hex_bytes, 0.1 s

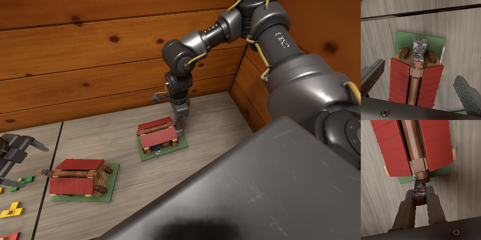R -11 525 379, -2 100 -1, -32 0 95, 17. L -499 491 156, 0 100 0, 9 0 100, 110. Base. Camera 1499, 0 82 57, 100 0 0

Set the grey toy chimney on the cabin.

800811830800800800E86800800800800800800000800800800
